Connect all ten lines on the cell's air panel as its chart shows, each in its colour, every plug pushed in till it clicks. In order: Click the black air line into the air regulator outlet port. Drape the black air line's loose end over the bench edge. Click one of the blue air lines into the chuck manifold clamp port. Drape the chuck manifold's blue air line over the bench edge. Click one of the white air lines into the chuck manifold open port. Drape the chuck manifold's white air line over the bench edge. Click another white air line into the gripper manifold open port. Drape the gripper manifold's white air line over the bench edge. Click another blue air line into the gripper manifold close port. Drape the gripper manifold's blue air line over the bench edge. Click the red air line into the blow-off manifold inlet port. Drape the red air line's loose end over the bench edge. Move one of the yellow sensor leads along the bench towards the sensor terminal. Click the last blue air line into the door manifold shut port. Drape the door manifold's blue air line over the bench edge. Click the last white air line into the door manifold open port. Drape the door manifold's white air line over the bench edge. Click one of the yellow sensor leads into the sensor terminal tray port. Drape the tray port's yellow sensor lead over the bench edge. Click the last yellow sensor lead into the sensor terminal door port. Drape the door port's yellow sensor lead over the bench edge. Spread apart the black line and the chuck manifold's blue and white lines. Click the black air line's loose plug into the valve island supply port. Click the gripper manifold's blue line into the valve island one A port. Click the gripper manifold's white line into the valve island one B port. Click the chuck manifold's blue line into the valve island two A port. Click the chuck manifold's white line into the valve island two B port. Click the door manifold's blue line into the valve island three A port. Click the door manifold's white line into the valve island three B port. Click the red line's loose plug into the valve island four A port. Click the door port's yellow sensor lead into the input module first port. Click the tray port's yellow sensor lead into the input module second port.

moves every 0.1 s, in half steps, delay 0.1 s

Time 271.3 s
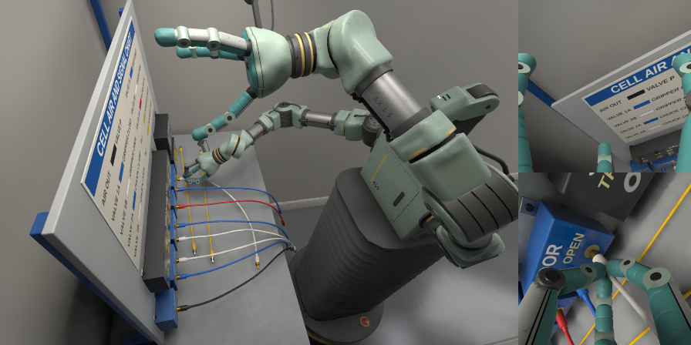C548 R447701422422561485560579512008t500489646i511506646m490506646e543662481 L479550339404518480480500598142t500582647i571459647m429459647e582570305

R506498500500500510500i504502501m496503501
R508500500497500520500i502501500
R506504500493500530500
R506506500493498538500
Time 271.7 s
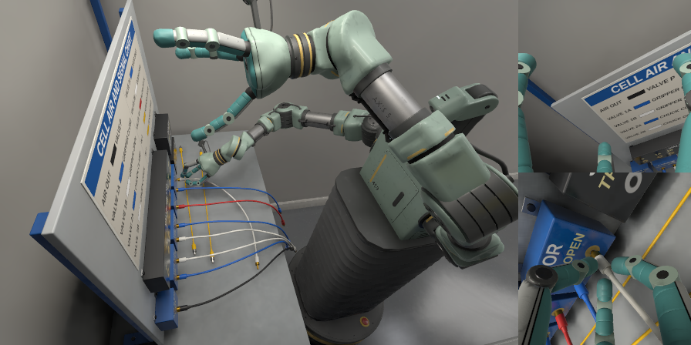C548 R447701422418555485554583511019t500483647i515509647m485509647e545666482 L480550338404517480480500598142t500582647i571459647m429459647e582569305

R506506498490498544500
R506506498490498544500
R504508498490498546500
R504506498493498542500
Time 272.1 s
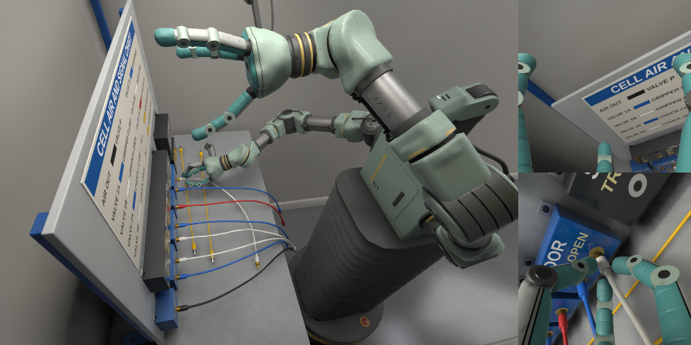C548 R447703422407533481532594506019t500483647i515509646m485509647e552677483 L480550339404517480480500598142t500582647i571459647m429459647e582569305

R504506498493498536500
R506502498495500524500
R504500498498500514500
hold
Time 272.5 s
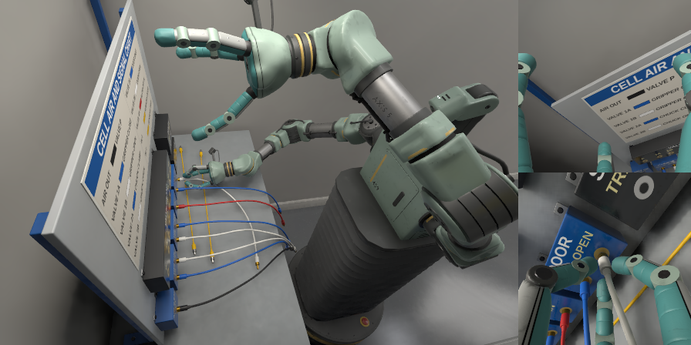C548 R448703422403514480514599503019t500483647i515509646m485509647e556686481 L480550339404518480480500598142t500582647i571459647m429459647e582570305

R502496498
Rt500506500i496498500m505497500
hold
Rt500506500i496498500m505497500
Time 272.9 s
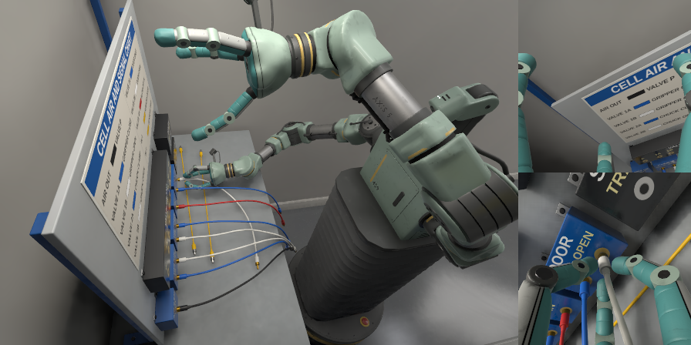C548 R448704422403512480512599503014t500486647i514508647m487508647e557687481 L480550338404517480480500598142t500582647i571459647m429459647e582570305

Rt500506500i496497500m505497500
Rt500506500i496497500m505497500
Rt500501499i496497500m501499499
Rt500508496i491495495m510494494
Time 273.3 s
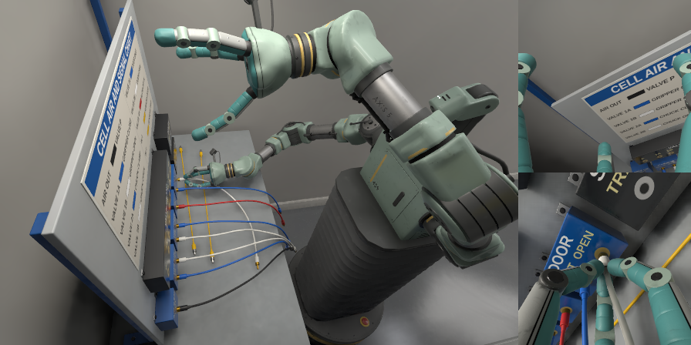C548 R448703422403512480512599503006t500491648i511506647m490506648e557687481 L480550339404517480480500598142t500582647i571459647m429459647e582570305

Rt500509496i491495495m511493494
R500496498t500509496i491495494m512493494
R496492498t500509496i490494494m513493493
R492492498t500509495i489493493m514492492
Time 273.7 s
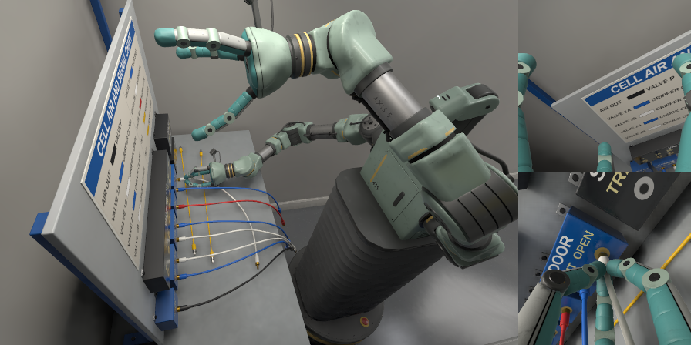C548 R448703422403512480512599503003t500493647i509505647m491506648e557687481 L480550339404517480480500598142t500582647i571459647m429459647e582570305

R490492496t500510495i488493493
R486494496t500511495i487492492m516490491
R484494495t500511494i486491491m517490490
R480494495t500512493i485491490m518489489
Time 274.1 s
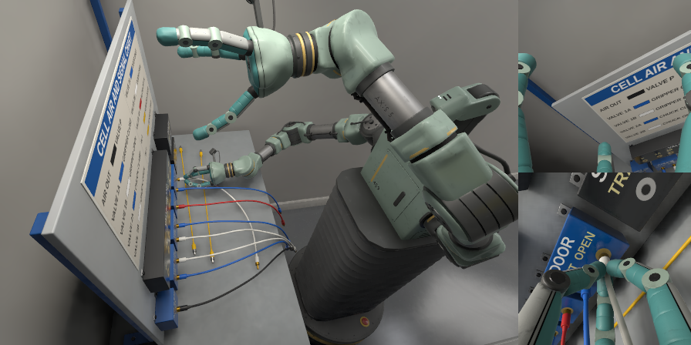C548 R447703422403512480512599503003t500494647i509506647m491506648e556686481 L480550339404517480480500598142t500582647i571459647m429459647e582570305

R478494495t500513493i484490490m519488488
R476494495t500514492i483490489m520488487
R478494495i482489488m521487486
R480494495
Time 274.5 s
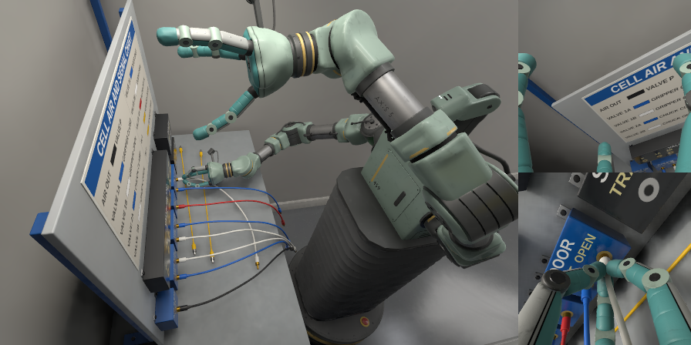C548 R446703422403513480512599503002t500494646i509505646m491506647e555686480 L480550339404517480480500598142t500582647i571459647m429459647e581570305

Ri483490489m519488488
R480494495t500511495i486492492m516489491
Rt500506497i492495495m511493494
Ri493495496m510493495
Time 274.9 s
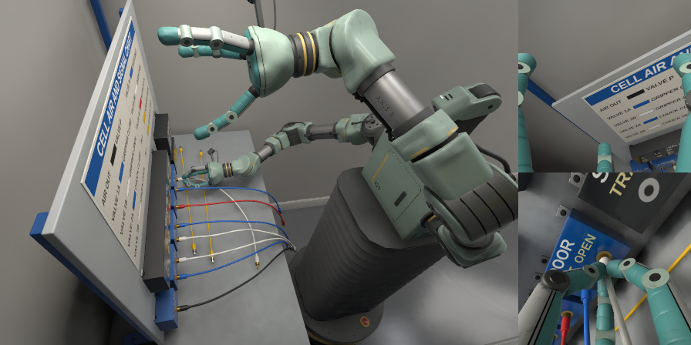C548 R446703421403513480512599503003t500494646i509506646m491507647e555686479 L480550339404517480480500598142t500582647i571459647m429459647e581570305

hold
hold
R488496498
R494498498t500505498
R496498500t500502499i495497498m506495497
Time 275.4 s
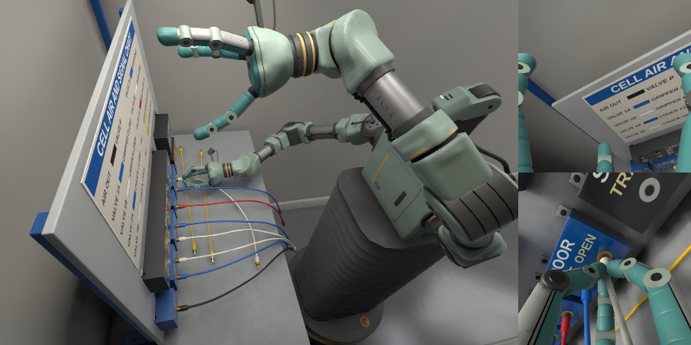C548 R446703421403513479512599503003t500494646i509506646m491507647e555686480 L480550339404517480480500598142t500582647i571459647m429459647e581570305

R498498498t500494500i501500499m499499498
R498498498t500488500i506503500m494503499
R500496498t500488501i507504501m493504500
Rt500490501i507505501m493504501
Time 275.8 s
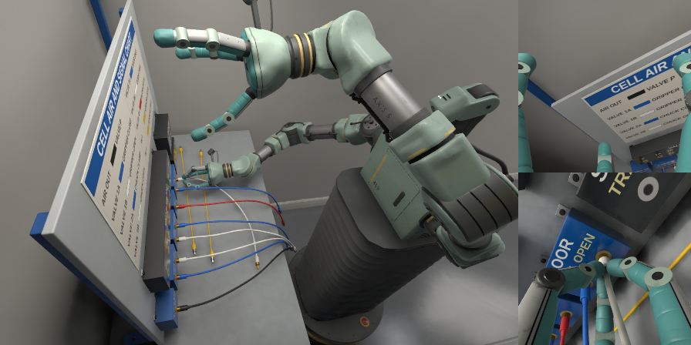C548 R445703421403513480512599503013t500486646i513507646m488507646e555686480 L479550338404518480480500598142t500582647i571459647m429459647e582570305

Rt500497500i503503500
Ri501501500m499500500
Rt500501500
hold
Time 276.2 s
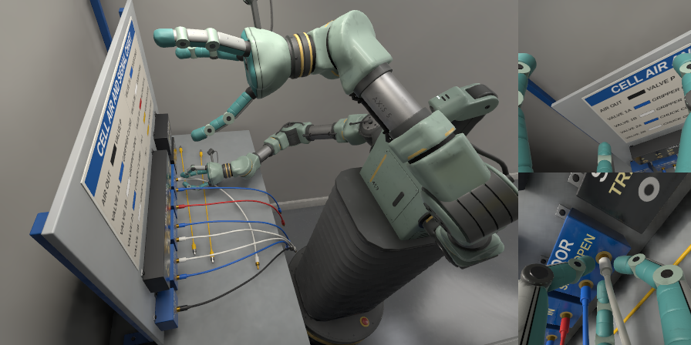C548 R446703421403512480512599503024t500480646i517510646m483510647e555686480 L480550338404517480480500598142t500582647i571459647m429459647e582569305

Ri499499500
hold
R504496498500502498500
R508496500500506492500
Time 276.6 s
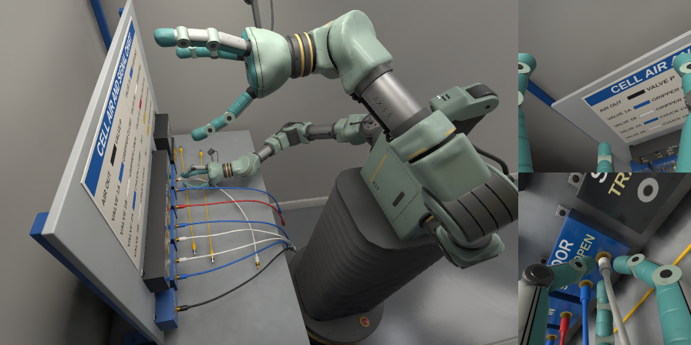C548 R446703422403512480512599503022t500481647i516509647m483510647e555686480 L479550338404517480480500598142t500582647i571459647m429459647e582570305

R514496500501512484500
R518498501501520476500
R520502501499526470500
R518504501499528468500
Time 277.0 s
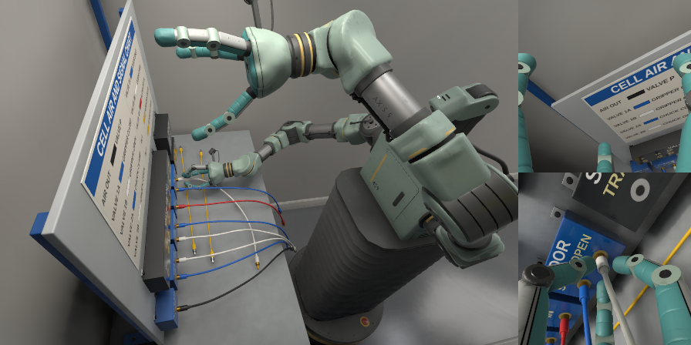C548 R447703422403522488522598501022t500481647i516509646m483510647e553684479 L480550339404517480480500598142t500582647i571459647m429459647e582569305

R516506503499528466500
R514506502501528466500
R514508504501528466500
R514506504501528466500
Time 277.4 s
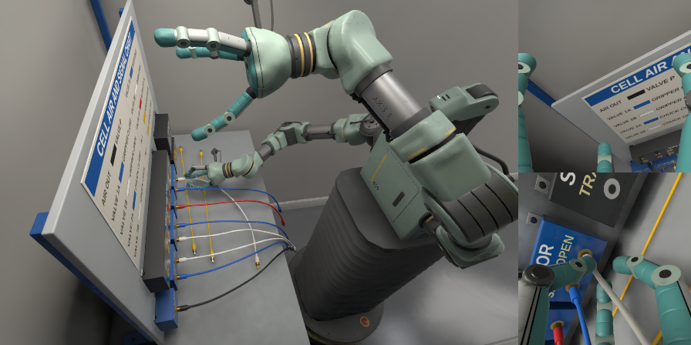C548 R450706424409541503541591496022t500481647i516509646m483510647e549683474 L480550338404517480480500598142t500582647i571459647m429459647e582569305

R512506504499526468500
R510504502499522472500
R508502502501516480500
hold
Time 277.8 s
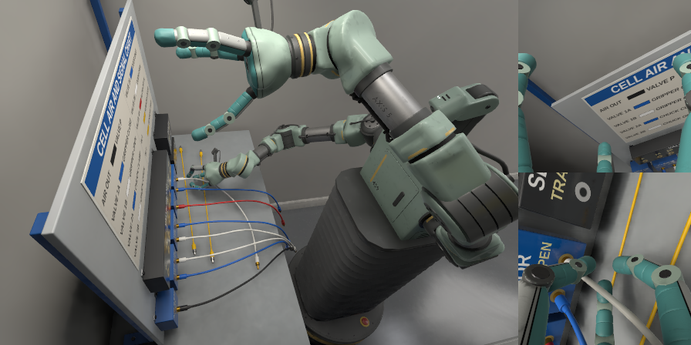C548 R452708425419557516555582488022t500481647i516509646m483510647e545683468 L480550338404517480480500598142t500582647i571459647m429459647e582569305

hold
R502496498500502500500
Rt500505500i496498500m504498500
hold
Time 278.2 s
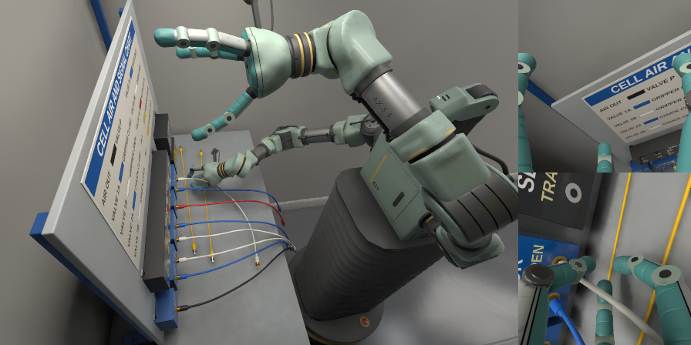C548 R452708425421559518558581487022t500481647i516509647m483509647e545683467 L480550339404517480480500598142t500582647i571459647m429459647e582569305

Rt500505500i496498500m504497500
Rt500505500i496497500m504497500
Rt500505500i496497500m504497500
Rt500505500i495497500m505497500
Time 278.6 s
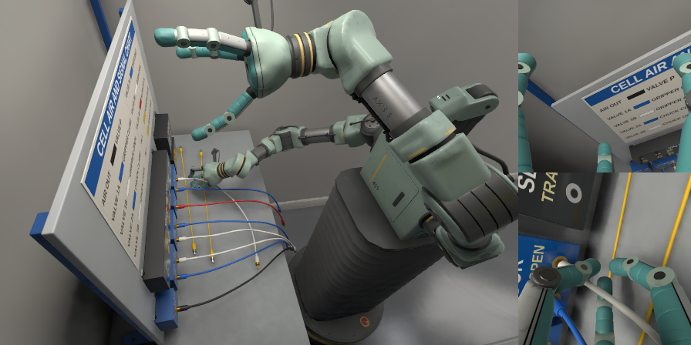C548 R452708425421559518557581487009t500488647i511506647m489506647e545683467 L480550339404517480480500598142t500582647i571459647m429459647e582569305

Rt500505500i495498500m505497500
Rt500505500i495498500m505497500
R506492500t500505500i495497500m505497500
R512482502t500506499i494496499m506497499
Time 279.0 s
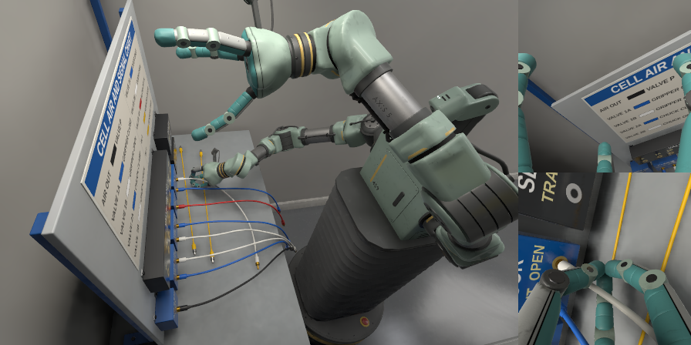C548 R452708425421559518557581487000t500493648i507504648m493504648e545683467 L480550339404517480480500598142t500582647i571459647m429459647e582569305

R522466505500498498500t500507499i493496499m507496499
R534446509t500512494i485491491m515491491
R546426514500496498500t500526483i469482474m531482474
R557406520500496498500t500537470i458475452m543475452
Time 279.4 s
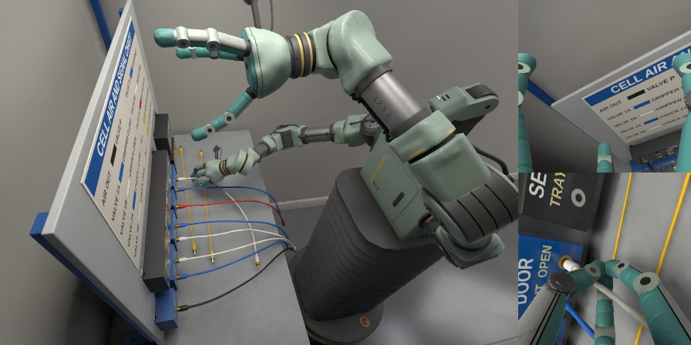C548 R456703426422560517558580487000t500494648i505504649m494504649e546681470 L479550338404518480480500598142t500582647i571459647m429459647e582569305

R567390522500494496500t500540465i456473444m545473444
R571382525t500539466i456473445
R573382525500494496500
R573384523500496496500t500538467
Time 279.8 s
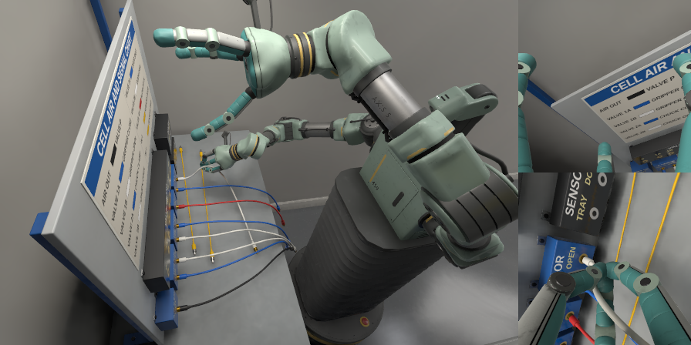C548 R466685430422561515560579489000t500497647i504505648m495504649e546675478 L479550339404517480480500598142t500582647i571459647m429459647e582569305

R577394523500496492500
R583412523498498488500
R591438523497500482500
R601466524493504474500
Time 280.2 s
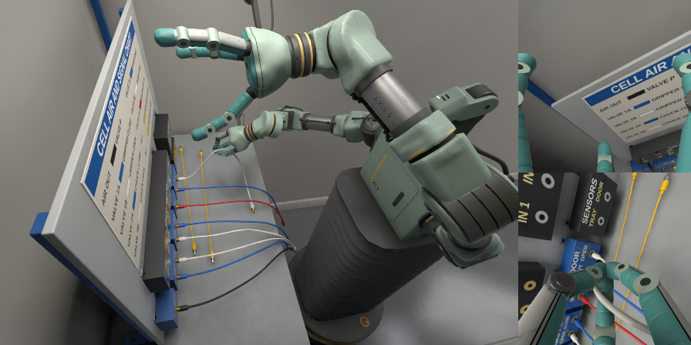C548 R480668434425564513564576490000t500497647i504505648m495504649e546663485 L479550338404518480480500598142t500582647i571459647m429459647e582569305

R611494522491506466500
R619516522491508458500
R619530520490510456500
R615542520490510454500
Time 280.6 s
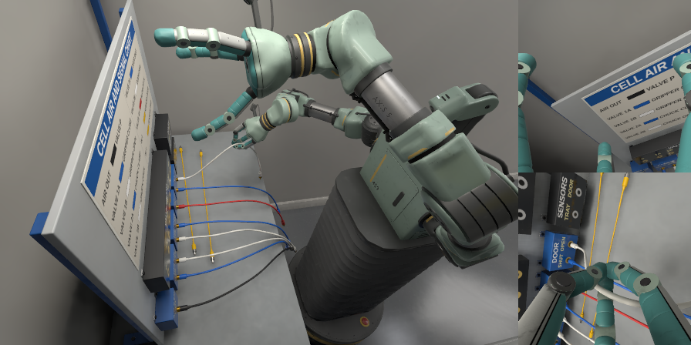C548 R499669439439578512577562485000t500497647i504505648m495504649e551648495 L480550339404517480480500598142t500582647i571459647m429459647e582569305

R606554516488508456500
R594566515489504458500
R580580511487502462500
R568592510489500464500
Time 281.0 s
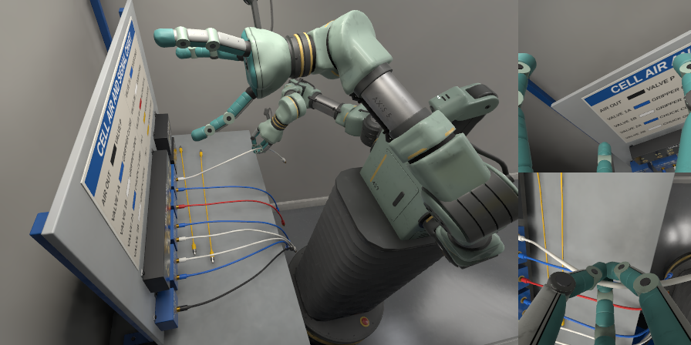C548 R516679442461592509589540477000t500496647i504505648m495504649e557647502 L479550338404518480480500598142t500582647i571459647m429459647e582570305

R560600508487500466500e539560519
R554604506487498466500
R550602506487498470500
R544592506489498472500
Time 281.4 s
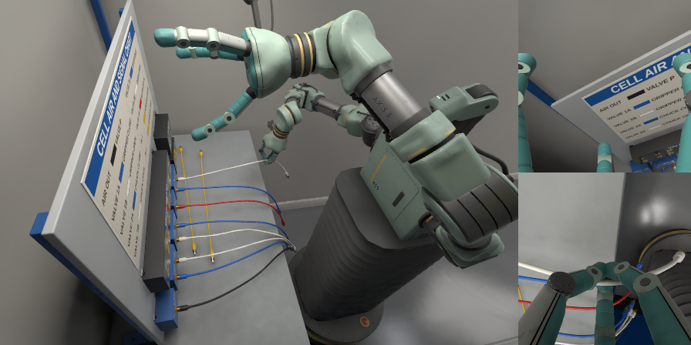C548 R527697443481598501595518475000t500496647i504505648m494504649e565657506 L479550339404518480480500598142t500582647i571459647m429459647e582570305

R538574505493500478500
R528552503495500484500
R518530501
R508514500498498496500
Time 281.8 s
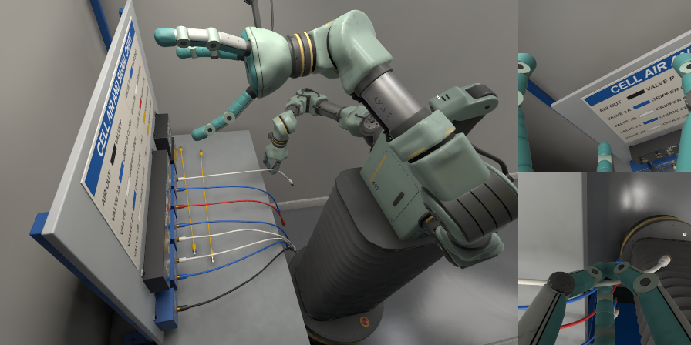C548 R533710444495600497597504475000t500496647i504505648m495504649e569661507 L480550339404517480480500598142t500582647i571459647m429459647e582570305

hold
hold
hold
hold
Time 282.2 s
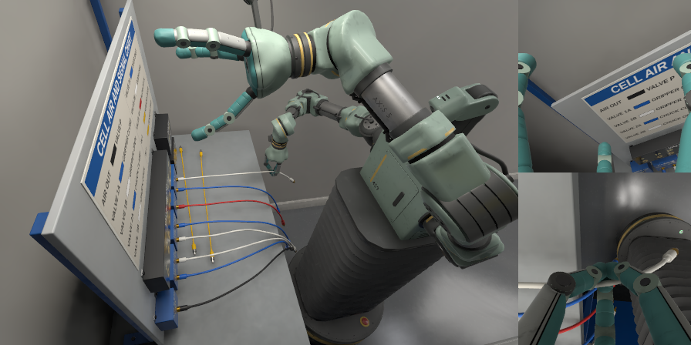C548 R533711444496600496597503476000t500496647i504505648m495504649e569661507 L479550338404517480480500598142t500582647i571459647m429459647e582570305

hold
R504500496498500500500t500533472i460475453m541476452
R504504496496500500500t500511489i481487480m521487479
R504512494492500500500t500481499i513505496m489506496
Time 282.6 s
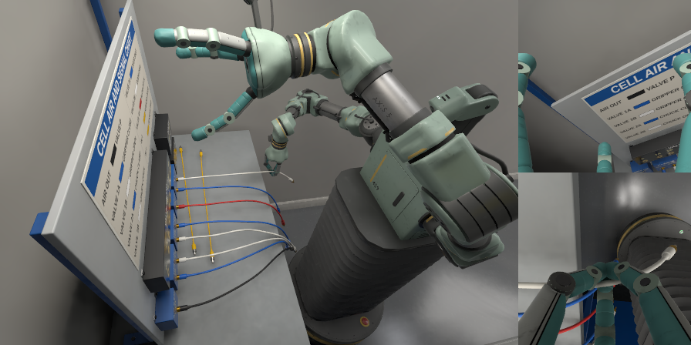C548 R534712444496600495597503476000t500496647i504504648m495504649e570662508 L479550339404517480480500598142t500582647i571459647m429459647e582570305

R502520496490500500500t500476500i525513499m476514499
R502526494488500498500t500474501m473516500
R502528494488500498500t500484501m476515500
R504526492486500498500t500493500m485510498
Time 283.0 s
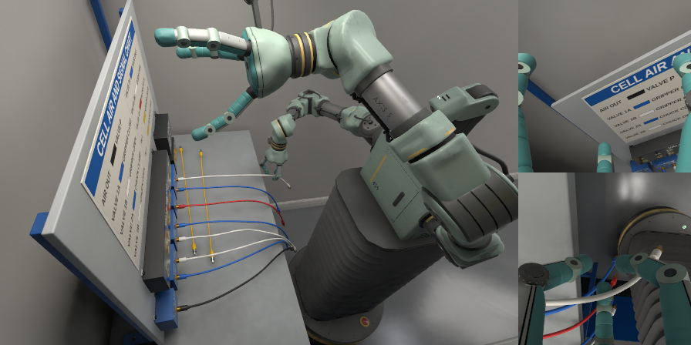C548 R534716443497599489597500475045t500470646i526515647m472515646e573664509 L480550339404517480480500598142t500582647i571459647m429459647e582570305

R504526494486500498500m491506499
R504528494486502498500m496503500
R502528494486500498500m504498501
R502528492486500498500m508495502
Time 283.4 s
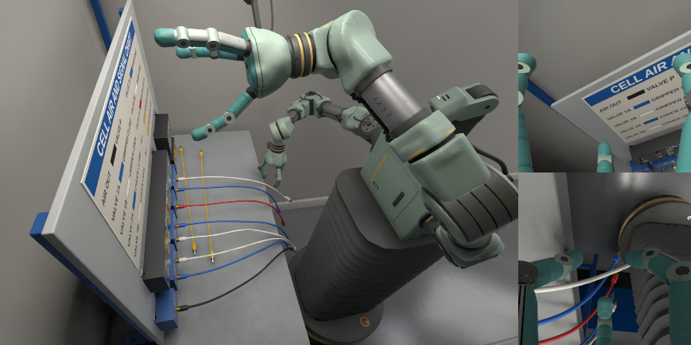C548 R534721442499598481597496475059t500466646i529517647m461523645e576666510 L480550339404517480480500598142t500582647i571459647m429459647e582570305

R502526494486500498500m508495502
R502514494488500498500m506496501
R500500494490500498500t500494502m503498500
R498462494492500498500
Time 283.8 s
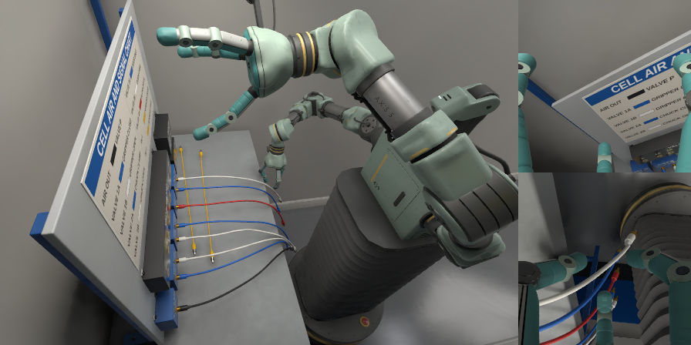C548 R535724441500596474597494476049t500471645i529517647m470517647e579666511 L480550339404517480480500598142t500582647i571459647m429459647e582570305

R496426494t500492503
R498392496t500493502
R502378498
R506376498t500501499
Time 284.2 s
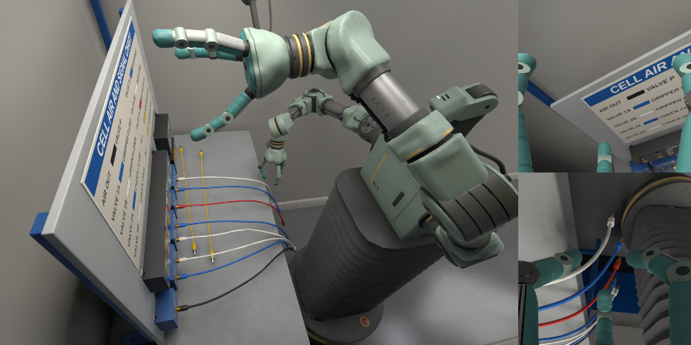C548 R534712440500596471597492476054t500463648i529517647m470517647e577659512 L479550338404518480480500598142t500582647i571459647m429459647e582570305

R504382500t500503499
R504406498t500503499
R502432500
R502462498
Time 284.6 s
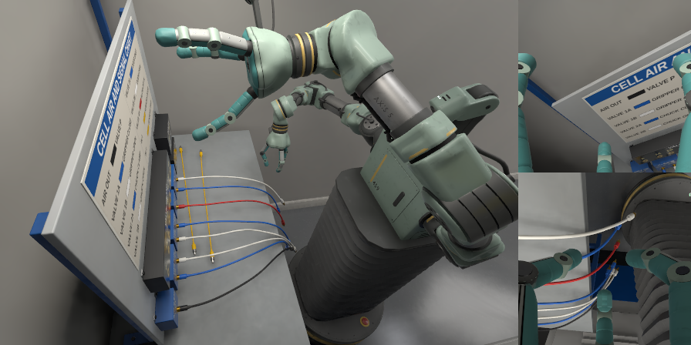C548 R534693440500596471597493476053t500465647i529517647m470517647e574652512 L480550338404517480480500598142t500582647i571459647m429459647e582570305

hold
hold
hold
hold
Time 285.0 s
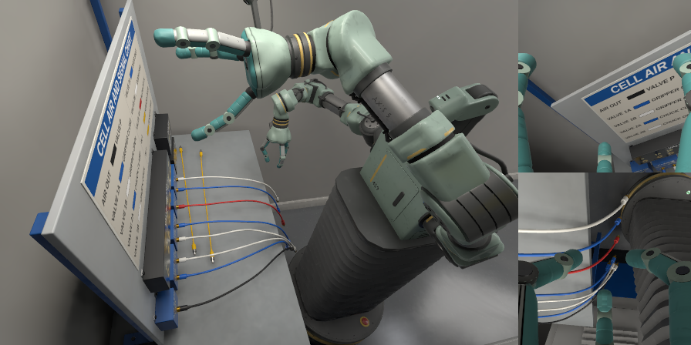C548 R534690440501596471597492476053t500465647i529517647m470517647e574652512 L479550339404518480480500598142t500582647i571459647m429459647e582570305

hold
hold
R500498500
hold
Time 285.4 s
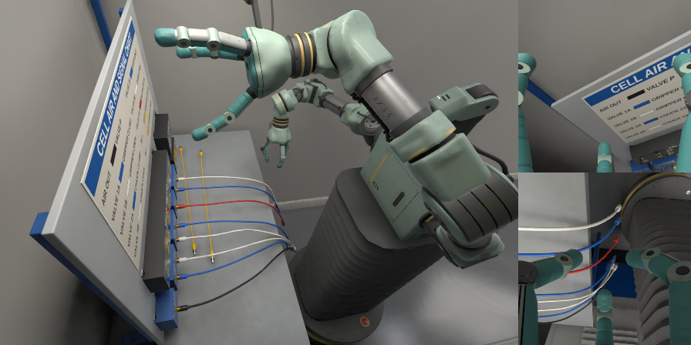C548 R534690440501596471597492476053t500465647i529517647m470517647e574652512 L480550339404517480480500598142t500582647i571459647m429459647e582570305

hold
hold
R504498498
hold
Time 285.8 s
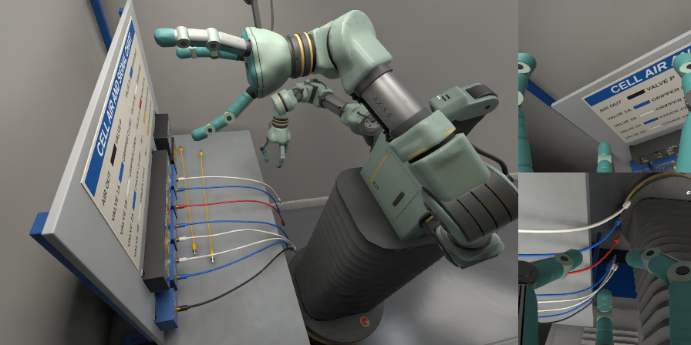C548 R534690440501596471597492476053t500465647i529517647m470517647e574652512 L480550339404517480480500598142t500582647i571459647m429459647e582570305

hold
hold
hold
hold
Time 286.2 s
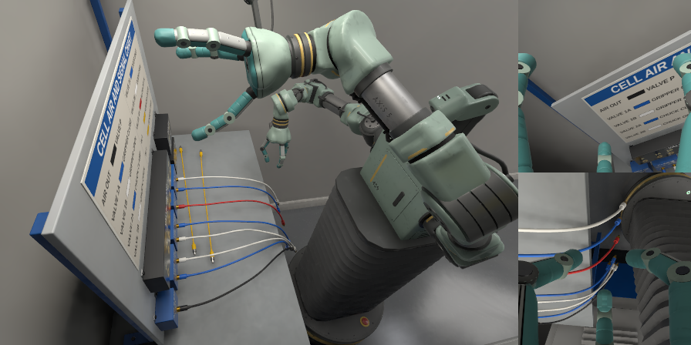C548 R534690440501596471597492476053t500465647i529517647m470517647e574652512 L480550339404517480480500598142t500582647i571459647m429459647e582570305

hold
hold
hold
hold
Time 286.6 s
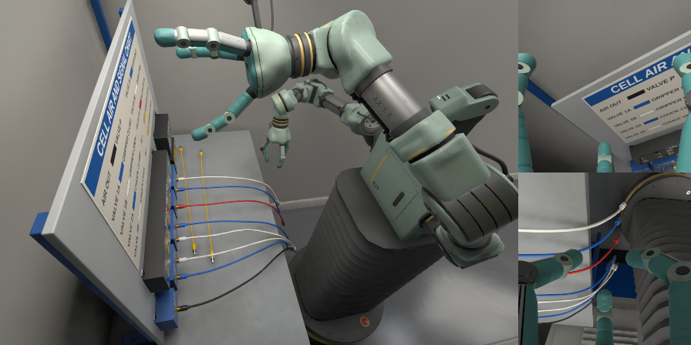C548 R534690440501596471597492476053t500465647i529517647m470517647e574652512 L480550339404517480480500598142t500582647i571459647m429459647e582570305

hold
hold
hold
hold
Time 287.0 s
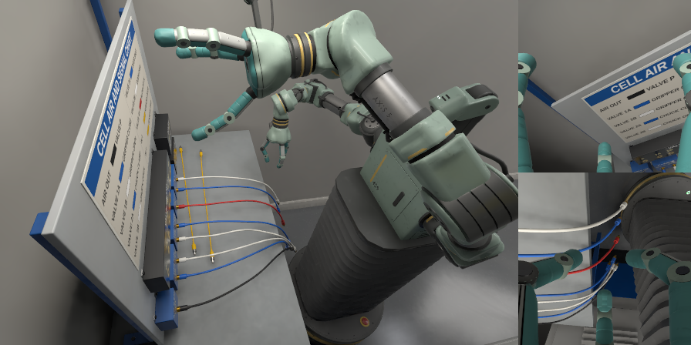C548 R534690440501596471597492476053t500465647i529517647m470517647e574652512 L480550339404517480480500598142t500582647i571459647m429459647e582570305

hold
hold
R492498500502502502500t500506500i495497500m505497500
R478500503506504504500t500513500i489494500m511494500
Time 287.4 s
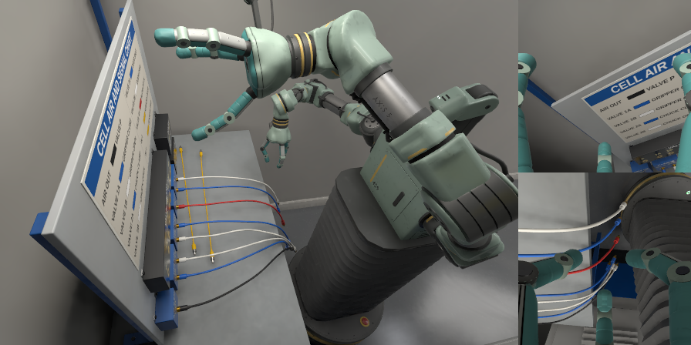C548 R534690440500596471597492476050t500467647i529516647m471517647e574652512 L480550339404517480480500598142t500582647i571459647m429459647e582570305

R454502508512508510500t500513500i489494500m511494500
R431504514517510515500t500513500i489494500m511494500
R407508519521516521500t500505498i493496497m507496497
R391510522525518525500t500517492i478487488m521487488
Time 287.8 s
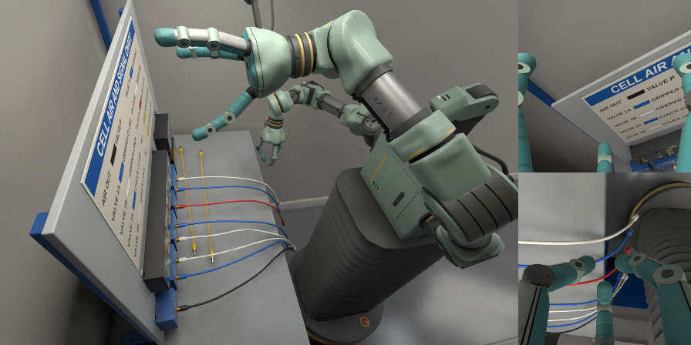C548 R523692443492598480595501470020t500483646i516509647m484509646e568654509 L480550339404517480480500598142t500582647i571459647m429459647e582570305

R381510522529522527500t500504499i495497498m505497498e440532448
R377510522531522527500t500514494i484491491m516491491
R375508518531524527500t500494504i507504505m494504505
R373506514531524525500t500504499i494497498m505497498
